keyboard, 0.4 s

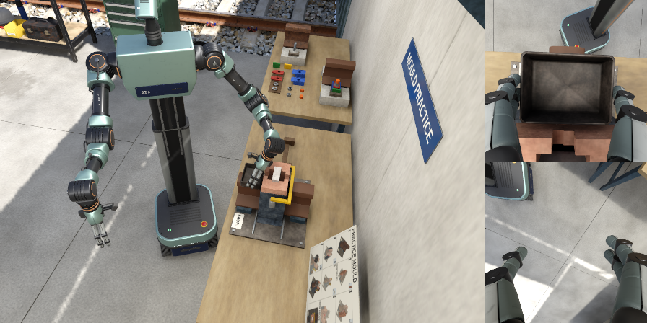R -497 1101 674, 0 100 1, 34 1 -94, 117, tips 0 -68 145, 12 66 147, -12 66 146. L 84 1244 1081, -36 93 9, 21 -1 98, 126, tips 0 77 144, 12 -73 147, -12 -74 146. Base. Camera 1469, 2 73 68, 100 -2 0

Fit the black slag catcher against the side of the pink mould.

L> a13 r50 w2 thumb 0 5 -3 index 0 -6 -4 middle 0 -6 -4
